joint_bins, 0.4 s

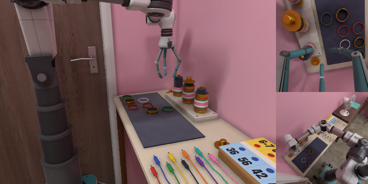R joints 84 5 -97 82 84 -82 -60, 580 119 145, 1 -1 -100, -75 67 -1, 61, tips 0 -37 199, 32 18 199, -32 19 199. Torso joints 428. Base. Camera 170 -869 416, 23 92 -32, 97 -25 -4

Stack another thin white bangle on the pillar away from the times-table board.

114 132 114 169 107 135 160 91 128 128 128 128 128 128 128 128 128 128 128 128 128
